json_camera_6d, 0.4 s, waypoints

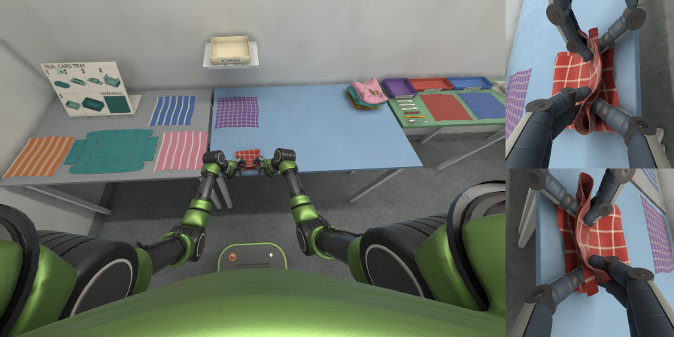R 22 -24 979, -53 -19 83, -2 -97 -24, 0, tips 0 -5 144, 12 7 146, -12 8 146. L -55 -20 972, 49 -22 84, 2 97 24, 0, tips 0 5 143, 12 -6 145, -12 -8 145. Base. Camera 1633, 0 -48 -88
{"right": {"position": [0.022, -0.024, 0.979], "rotation": [-0.848, 0.143, -0.510, -0.022, -0.971, -0.236], "gripper": 0.000, "thumb": [0.000, -0.005, 0.144], "index": [0.012, 0.007, 0.146], "middle": [-0.012, 0.008, 0.146]}, "left": {"position": [-0.055, -0.020, 0.972], "rotation": [0.870, 0.100, -0.484, 0.021, 0.971, 0.238], "gripper": 0.000, "thumb": [0.000, 0.005, 0.143], "index": [0.012, -0.006, 0.145], "middle": [-0.012, -0.008, 0.145]}, "base": [0.000, 0.000, 0.000]}

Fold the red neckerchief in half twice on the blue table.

{"right": {"position": [0.022, -0.028, 0.978], "rotation": [-0.848, 0.143, -0.510, -0.022, -0.971, -0.236], "gripper": 0.001, "thumb": [0.000, -0.011, 0.145], "index": [0.012, 0.011, 0.146], "middle": [-0.012, 0.012, 0.146]}, "left": {"position": [-0.055, -0.023, 0.972], "rotation": [0.870, 0.100, -0.484, 0.021, 0.971, 0.238], "gripper": 0.000, "thumb": [0.000, 0.010, 0.145], "index": [0.012, -0.010, 0.146], "middle": [-0.012, -0.011, 0.146]}, "base": [0.000, 0.000, 0.000]}
